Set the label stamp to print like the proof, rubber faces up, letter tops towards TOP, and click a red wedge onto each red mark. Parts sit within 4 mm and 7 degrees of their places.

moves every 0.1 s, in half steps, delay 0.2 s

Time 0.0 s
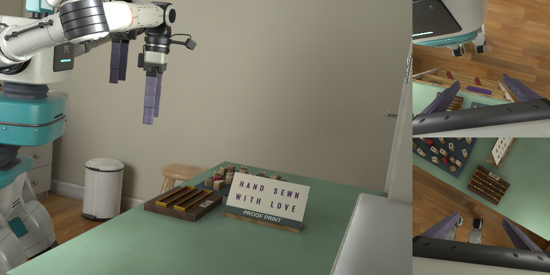C510 R467547578500600500499500400128e435489510 L433530644500600500500500600128e432481717

hold
B501500497
B503500489
B505500478
L501500498 B507500467
R499500497 B510500457
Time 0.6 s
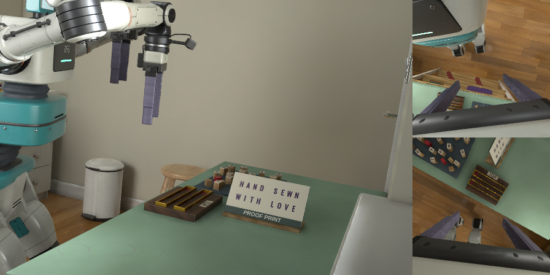C510 R467547574500600500496500400128e433489508 L435530642500600500504500600128e437481715

B513499448
L501500498 B514499440
B515499433
R498500499 B517499428
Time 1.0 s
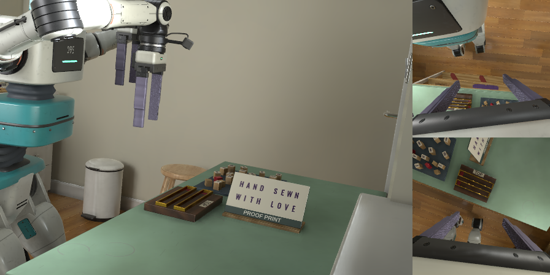C510 R464547558500600500481500402128e421489498 L444530629500600500519500598128e457480701

B518499425
B518499424
B518498423
B517498424
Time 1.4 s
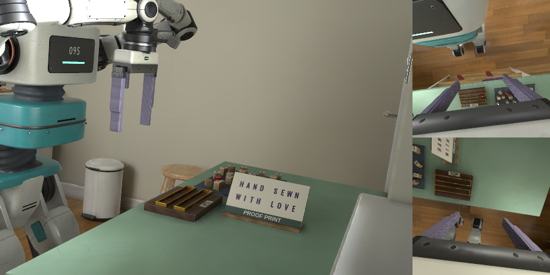C510 R457547535500600500459500409128e400490486 L453530610500600500541500591128e482480676

B516499428
B516499432
B515499438
B513500445
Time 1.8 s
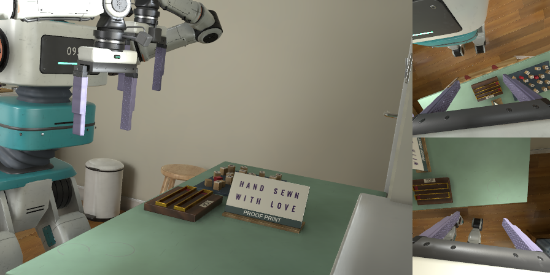C510 R444547515500600500439500421128e378490480 L457530589500600500561500579128e500480647

B510500454
B508500464
R502500501 B506500474
B504500485
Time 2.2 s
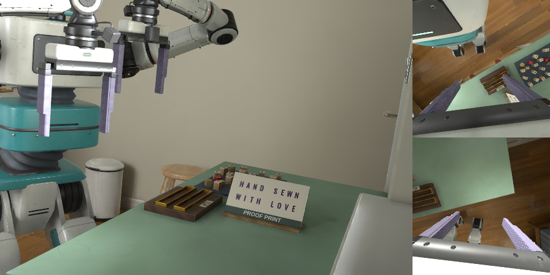C510 R434547504500600500428500430128e363490479 L457530575500600500572500570128e509480626

R502500501 L501500503
L501500503
hold
hold
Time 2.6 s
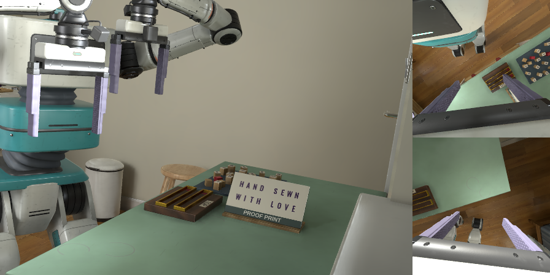C510 R432547502500600500426500432128e361490479 L457530572500600500573500568128e510480623

L508504503500498500500
L522508507500496500500
L553514519500490500500
L585520531500482500500
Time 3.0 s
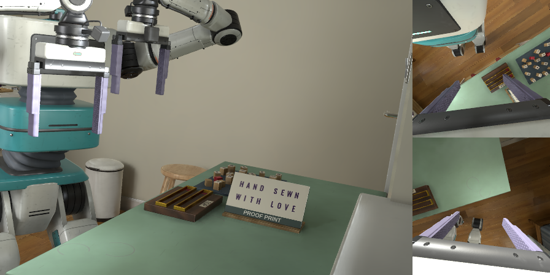C510 R432547502500600500427500432128e361489479 L459531573500600500573500569128e511482625

L610528545500476500500e516548605
L623532554501474498500
L624534559501474498500
L621538564501472498500
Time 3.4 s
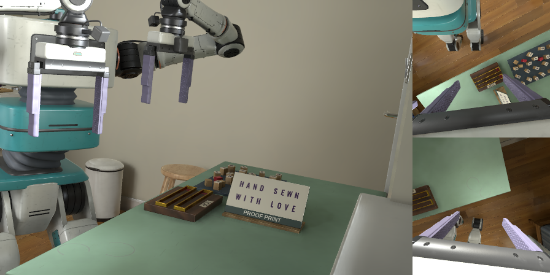C510 R432547502500600500427500432128e361489479 L482536582499600500560501580128e514493646

L615538573501472498500
L610538581499472497500
L604538589499472497500
L598538595501472498500
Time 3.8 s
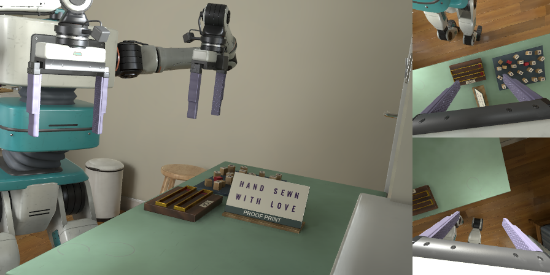C510 R432547502500600500427500432128e361489479 L507545598499600499542501591128e510504668

L591540602501472498500
L584540607502472497500
L578540613502474497500
Re500500500 L574542612501474498500e452522550
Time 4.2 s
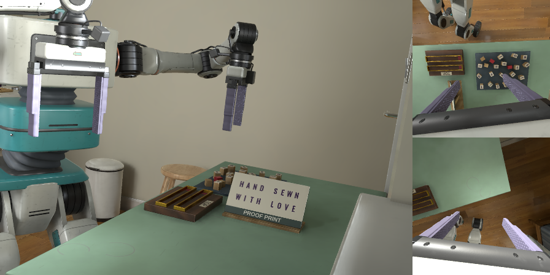C510 R432547502500600500426500432128e361490479 L527554620499600500522500598128e499511685

L558538597501478498500
L544532571499484497500
L525526541501490498500
L512522515
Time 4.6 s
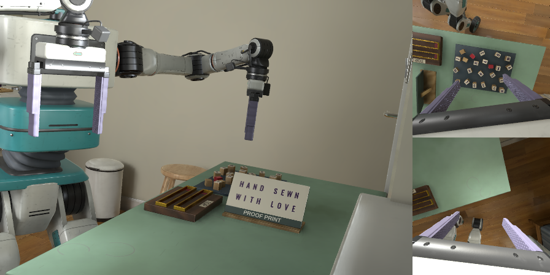C510 R432547502500600500426500432128e361490479 L540562641499600499506501600128e490514694

L503516502
L503508499
L500504500
hold
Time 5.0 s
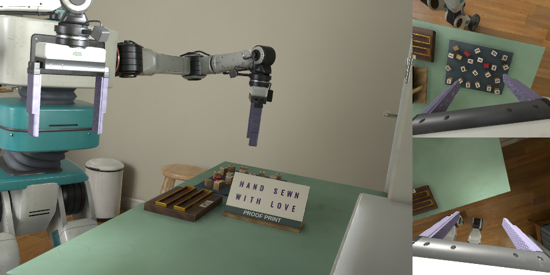C510 R432547502500600500426500432128e361489479 L542566643500600500504500600128e489514695

hold
hold
L494520494500504500482
L486544488500512500460
L471568475500528500460
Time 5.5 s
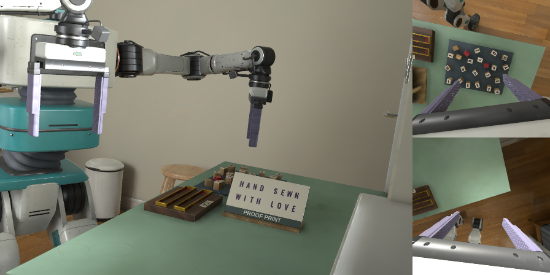C510 R432547502500600500426500432128e361489479 L541566643500600500504500600128e489514695

L455580463498540499460
L450574459498542499460
L456558465500538500460
L472534477500524500471e502504497
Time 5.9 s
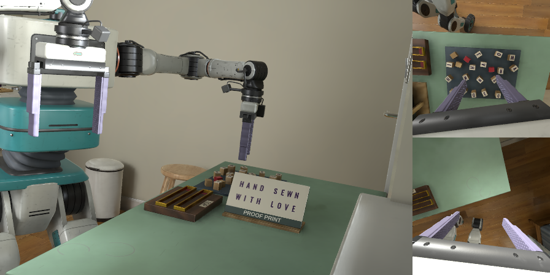C510 R432547502500600500426500432128e361489479 L534582637500600500527500596070e487514696

L489514491500510500500e500508500
L497506498
L500506500
hold
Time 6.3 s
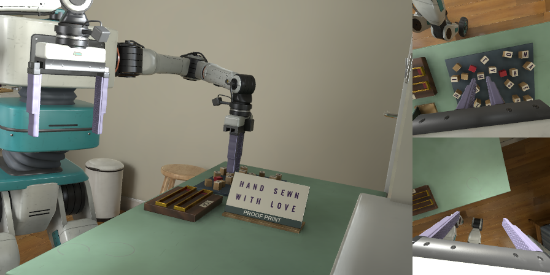C510 R432547502500600500426500432128e361490479 L529588633500600500541499591030e488515696

L500502500
hold
hold
hold
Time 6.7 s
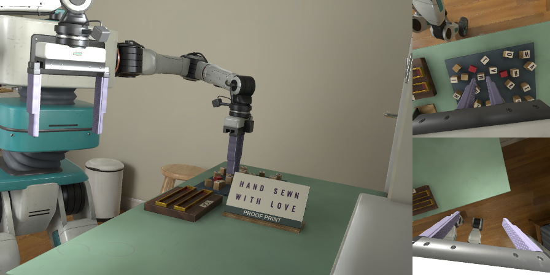C510 R432547502500600500426500432128e361490479 L529589633500600500541500591030e488515696

L500510500
L499520502498498499500
L499526502
L500524500
L501514498
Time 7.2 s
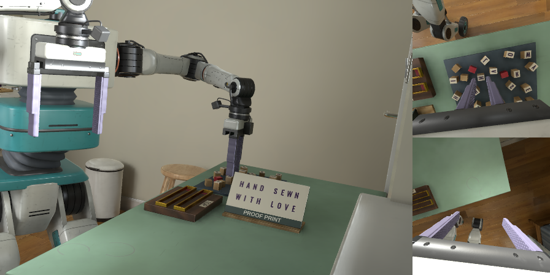C510 R432547502500600500426500432128e361490479 L528592633501600500541500591030e488514696

L498506499
hold
L500500500500500500470
hold
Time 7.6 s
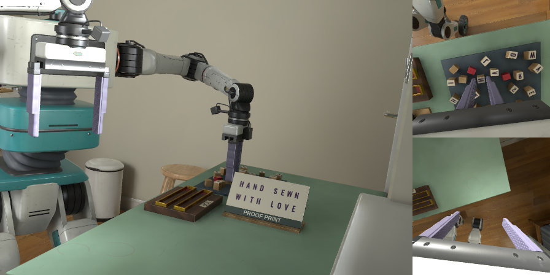C510 R432547502500600500426500432128e361490479 L528595633501600500541500591030e488514696

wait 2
L500502500
hold
L500500500
hold
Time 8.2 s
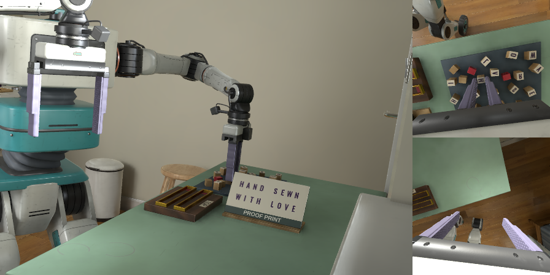C510 R432547502500600500426500432128e361490479 L528595633501600500541500591021e488514695

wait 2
L500488500
L500474500
L498460499
L499450494502496501500
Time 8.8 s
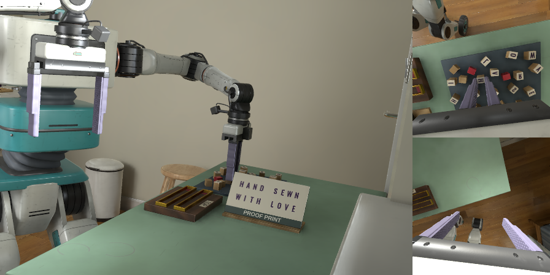C510 R432547502500600500426500432128e361490479 L529593633501600500541500591021e488514696

L491448477502486501500
L481454453499474502500
L468470423500456500500
L457486399500442500500
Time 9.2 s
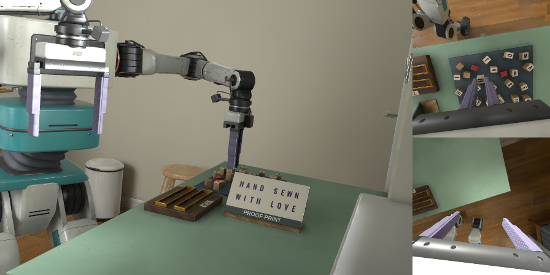C510 R432547502500600500426500432128e361490479 L527583629500600500533500594021e490514694

L451496383500434500500
L449498379499430502500
L448500376497428501500e564484398
L448500376497428501500e558482389
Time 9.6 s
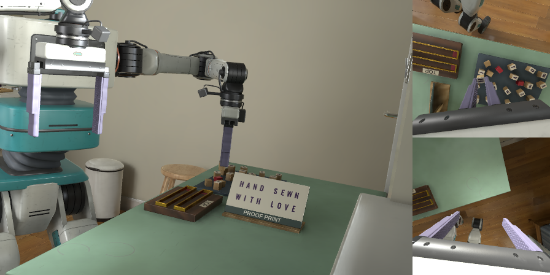C510 R432547502500600500426500432128e361490479 L517580607501600501490499599021e505512677

L450500377497428501500e548484378
L450500377497428501500e537486378
L449502379497428501500e524488371
L451504383497432501500e512490375
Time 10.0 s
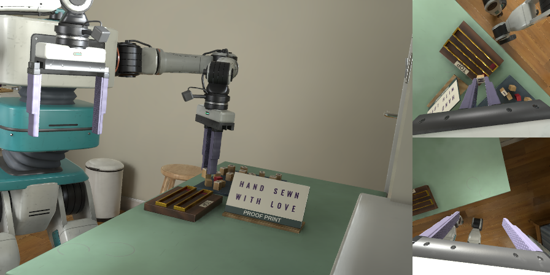C510 R432547502500600500426500432128e361489479 L506580579500600501440499580021e516508650

L461508404497444501500e502496397
L471510428498458499500
L485512458498474499500
L494512484
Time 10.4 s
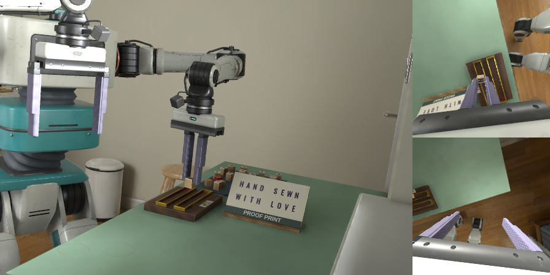C510 R432547502500600500426500432128e361489479 L496581556500600501410500545021e517507626

L499512497497498501500
L502512501
L502508501
L500506500
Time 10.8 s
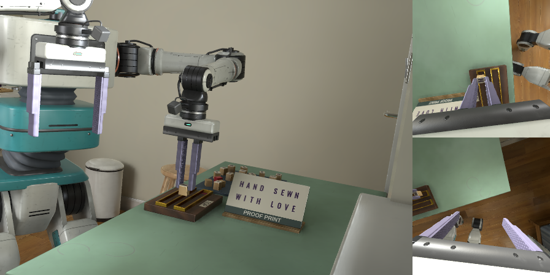C510 R432547502500600500427500432128e361490479 L494584553500600500407500537021e517508624

hold
hold
hold
L500508500
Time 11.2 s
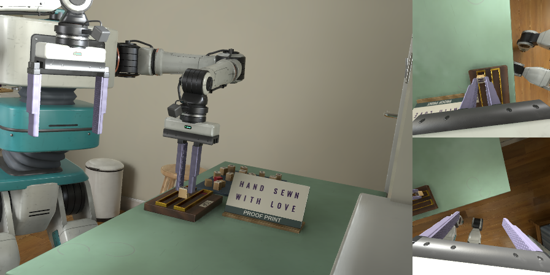C510 R432547502500600500426500432128e361490479 L494585553500600500407500537021e517508624

L498518499
L498522499
L498522499
L499520497500500500500
L499518497
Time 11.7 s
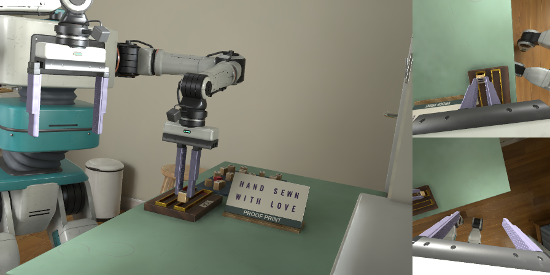C510 R432547502500600500426500432128e361490479 L494588553500600500407500537021e517510623

L498514496
L499510497
hold
hold
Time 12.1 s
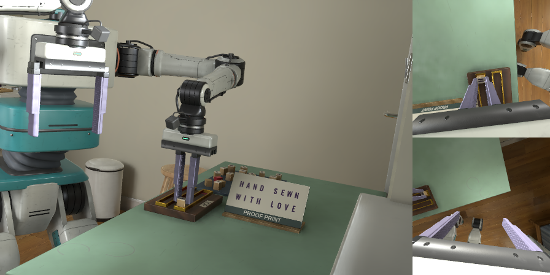C510 R432547502500600500426500432128e361490479 L494592552500600500407500537021e517512622

L499500497500500500510
L499500497500500500509
hold
hold
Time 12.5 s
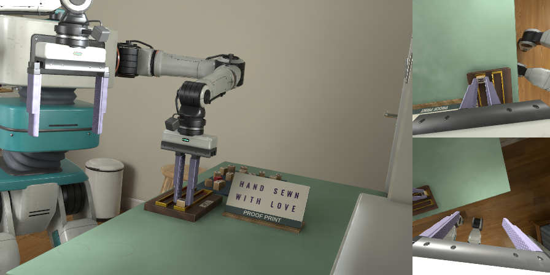C510 R432547502500600500426500432128e361490479 L494592552500600500407500537024e517512622

L500498500
L502486501
L501472503
L502460508500496500500
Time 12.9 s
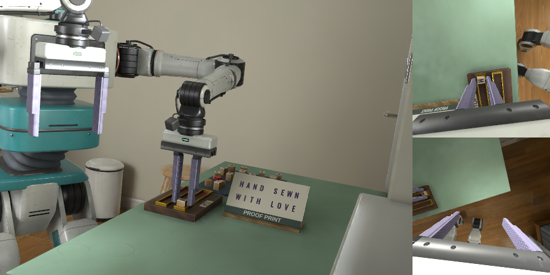C510 R432547502500600500426500432128e361490479 L494591552500600500407500537030e517511622

L508460520500488500500
L520474549500472500500
L530490581500456500500
L541498607500442500500
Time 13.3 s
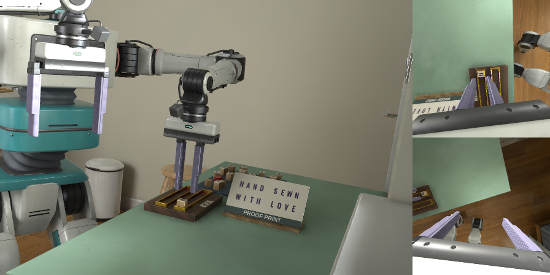C510 R432547502500600500426500432128e361490479 L496583557500600500404500527030e517508629

L547500621502434501500
L548500626502432501500
L548500629500430500500
L548500629500430500500
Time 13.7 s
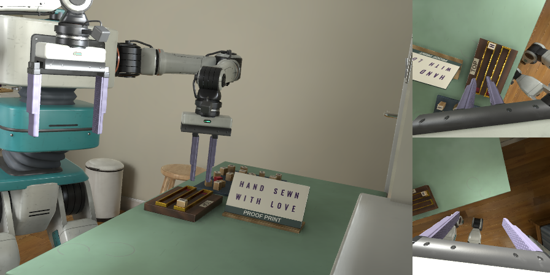C510 R432547502500600500426500432128e361490479 L506583583500600500402500479030e514510658

L549500627502430501500
L549500627503430499500
L548500629503430499500
L548500629502430501500e419514578
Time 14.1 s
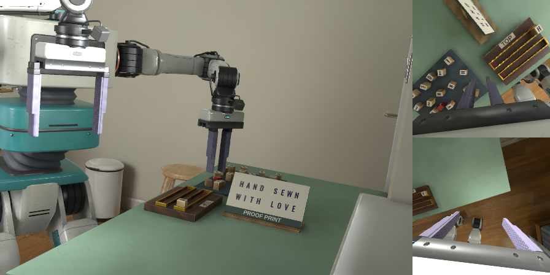C510 R432547502500600500426500432128e361490479 L517583611500600499427500432030e499513685

L551500628502430501500e425516561
L549500627503430499500e430518550
L549502627503430499500
L548504626503432499500
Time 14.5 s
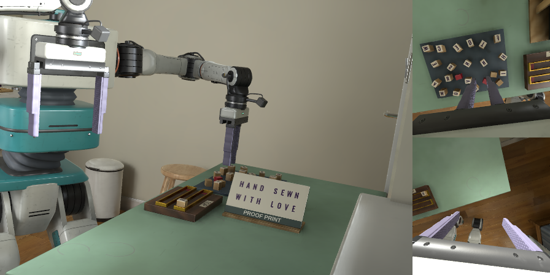C510 R432547502500600500427500432128e361489479 L528583639500600499473499404030e482516700

L547506621503434499500
L540508599501446498500e475506512
L530512573501460498500e483508508
L518516541501478498500e493504503
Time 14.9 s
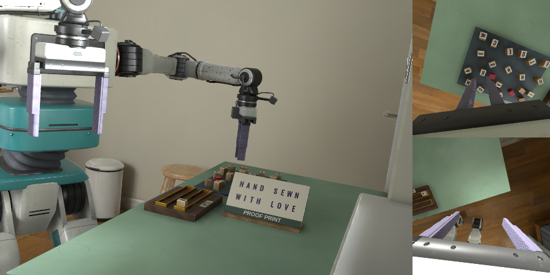C510 R432547502500600500426500432128e361490479 L537584665500600499522499402030e473517705

L508516517503492499500
L502516504503498499500
L503514499
L500510500
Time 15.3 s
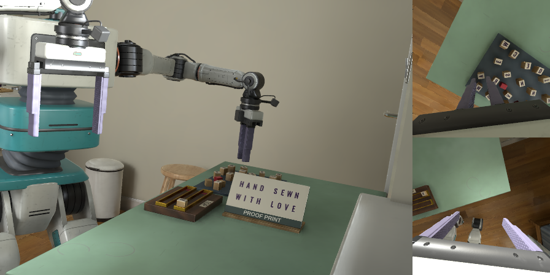C510 R432547502500600500426500432128e361489479 L540588671500600500532500405030e473517705

L500508500
hold
hold
hold
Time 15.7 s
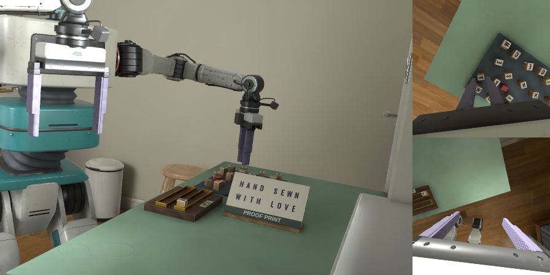C510 R432547502500600500426500432128e361489479 L540590671500600500532500405030e473517705

L500508500
L500518500500502500500
L500524500
L500524500
L500516500
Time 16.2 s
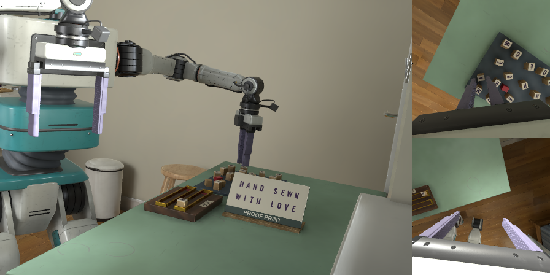C510 R432547502500600500426500432128e361489479 L540592671500600500531500405030e473517705

hold
hold
L500500500500500500470
hold
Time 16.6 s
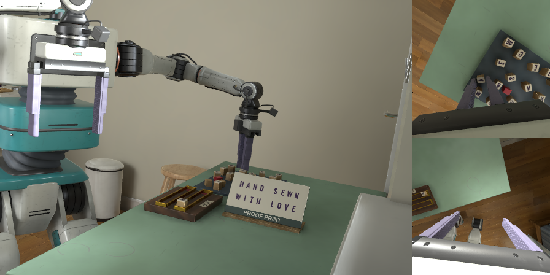C510 R432547502500600500426500432128e361489479 L540595671500600500531500405030e473517705

hold
L501500498
hold
hold
hold
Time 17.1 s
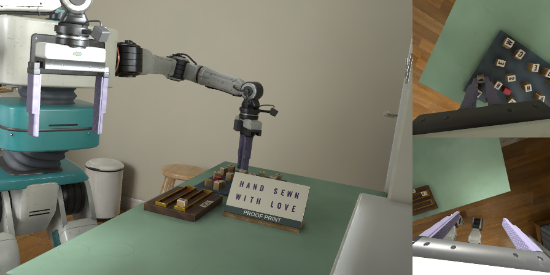C510 R432547502500600500426500432128e361489479 L540595671500600500531500405021e474517704

hold
L500488500
L500474500
L498460499e493506503
L496448495500502500500
L491446477499514502500
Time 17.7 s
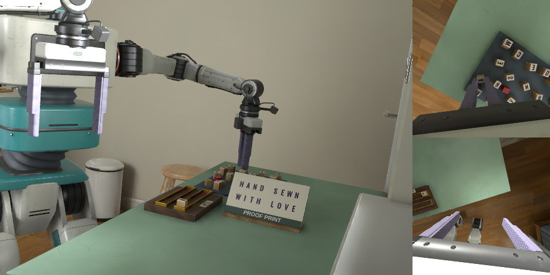C510 R432547502500600500426500432128e361489479 L540591671500600500531500405021e473517705

L482454452499528502500
L469470417500546500500
L458486390500562500500e529498486
L453496377500570500500e542500477
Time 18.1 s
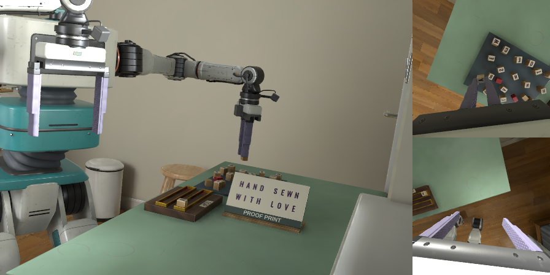C510 R432547502500600500426500432128e361489479 L538581665500600500521500402021e473517704

L452500371499574502500e556496467
L450500370499574502500
L448500369499574502500
L448500369499574502500
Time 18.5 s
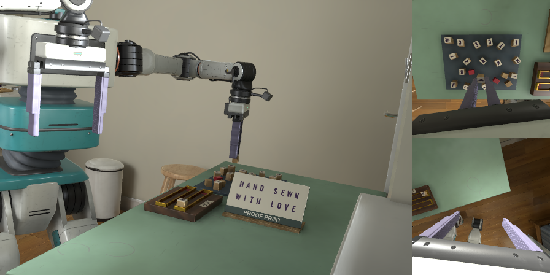C510 R432547502500600500426500432128e361489479 L526579636501600501463501407021e487515697

L450500370499574502500
L451500368497574501500
L451500368497574501500
L450500370499574502500e563482374
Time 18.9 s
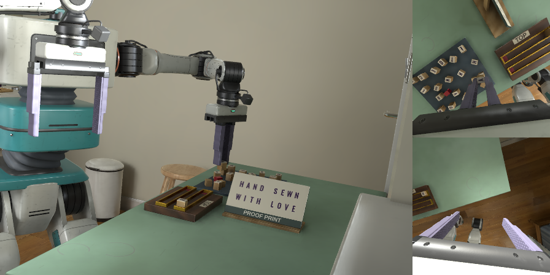C510 R432547502500600500426500432128e361489479 L516579610500600501423501437021e501512683

L450500370499574502500e551480370
L452502371497574501500e536484368
L454504378497570501500
L461506397497558501500
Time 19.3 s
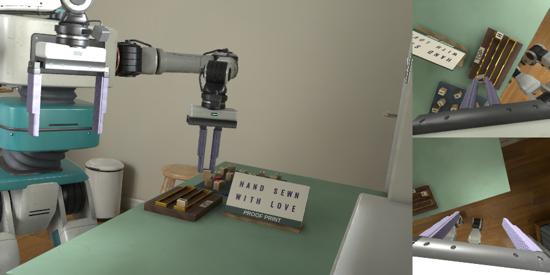C510 R432547502500600500426500432128e361490479 L504580578500600501400500497021e516508648

L472510423498542499500
L486512457498524499500
L495514482
L499512497499502502500
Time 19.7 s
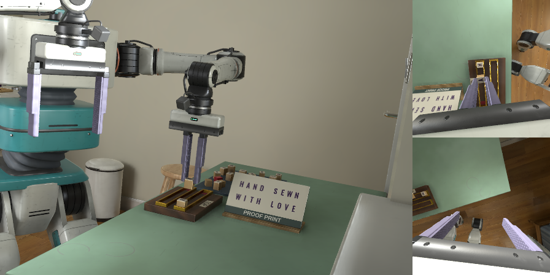C510 R432547502500600500426500432128e361490479 L496581558500600501407500536021e517508629

L500510500
L500508500
L502506501
L502504501
